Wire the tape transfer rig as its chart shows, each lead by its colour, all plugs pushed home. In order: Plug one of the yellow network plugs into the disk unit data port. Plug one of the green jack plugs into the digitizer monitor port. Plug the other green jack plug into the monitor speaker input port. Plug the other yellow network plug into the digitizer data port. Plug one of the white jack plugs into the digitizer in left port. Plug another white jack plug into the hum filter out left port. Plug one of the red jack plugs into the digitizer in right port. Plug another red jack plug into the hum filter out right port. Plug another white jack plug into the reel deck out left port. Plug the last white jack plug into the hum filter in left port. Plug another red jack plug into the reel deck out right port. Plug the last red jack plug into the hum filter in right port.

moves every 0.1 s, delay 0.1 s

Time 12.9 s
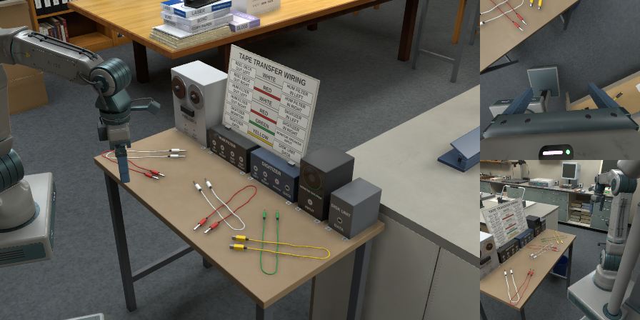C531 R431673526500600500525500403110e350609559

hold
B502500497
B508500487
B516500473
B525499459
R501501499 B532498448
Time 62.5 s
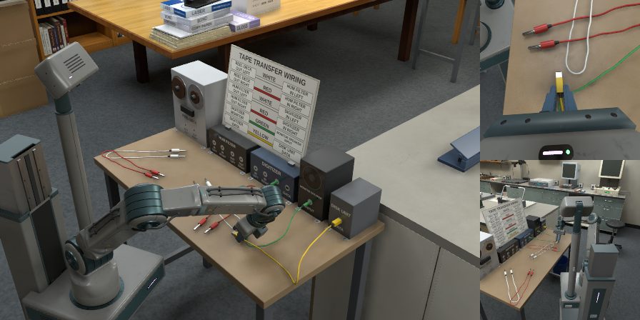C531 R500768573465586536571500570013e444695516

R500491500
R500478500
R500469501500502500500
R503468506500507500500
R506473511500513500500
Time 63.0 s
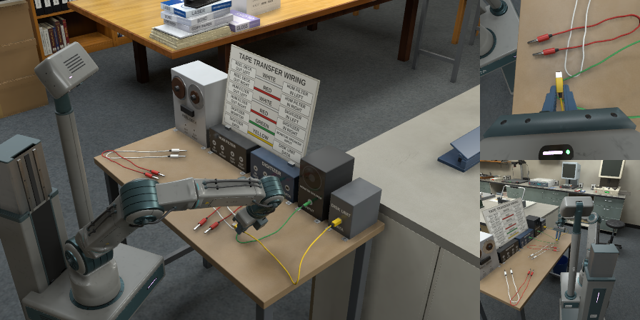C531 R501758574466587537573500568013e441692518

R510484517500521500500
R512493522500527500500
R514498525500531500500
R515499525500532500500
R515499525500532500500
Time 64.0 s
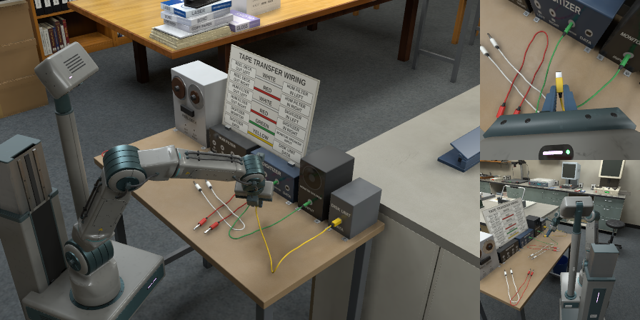C531 R514752597512587548597500475013e429679534

R516503525500531500500
R518506527500531500500
R519510528500528500500
R520513526499523499500
R517513519499514499500
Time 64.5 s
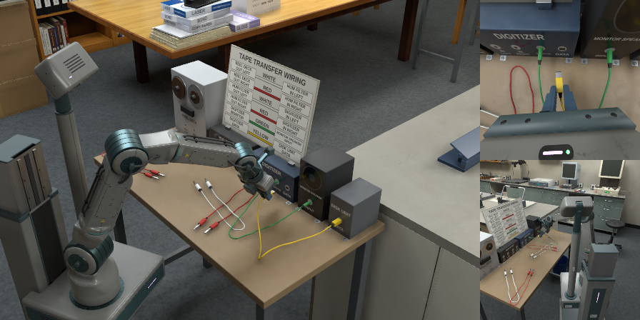C531 R523755611535587536571500430013e428676549

R512510512500507500500
R508505506
R506502505
R504500503
R503500502
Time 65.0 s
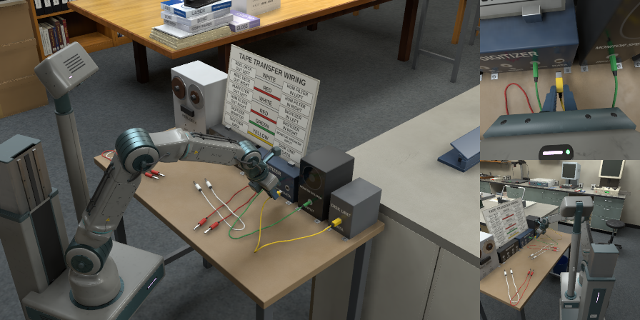C531 R528758616538587532564500423013e434679555

hold
hold
hold
R500499500
R501498500499500499500
R503497501
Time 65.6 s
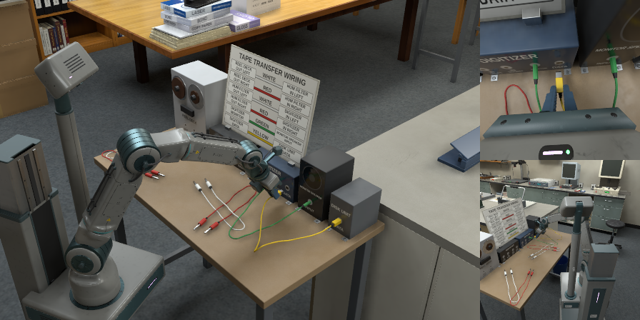C531 R529758617538587532564500423013e435679555

R504497501
R504497502
R504497502500500499500
R504498503
R504499502499500499500
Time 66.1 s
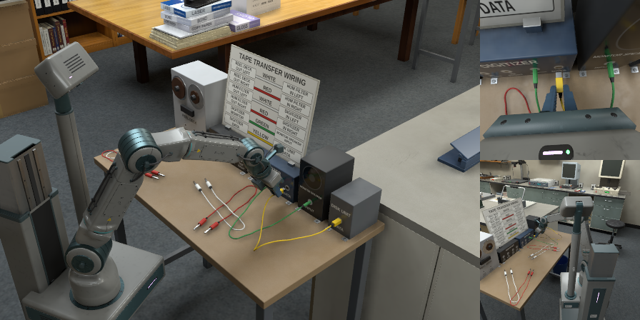C531 R531757617539586531564498423013e436680556

R504499503
R504499503
R505500503
R504500503
R504499503501500500500
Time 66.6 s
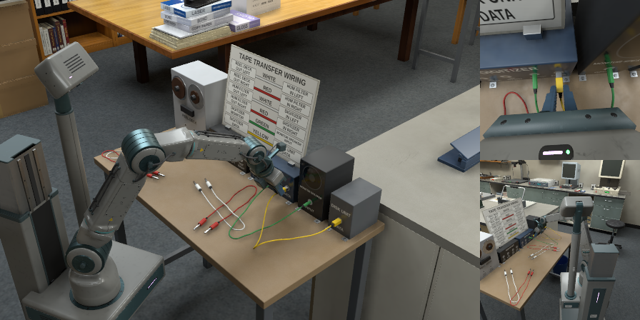C531 R533756619540587530564497423013e437681557

R504500503502500501500
R504500503503500502500
R504500503
R504500504
R506500505500500499500
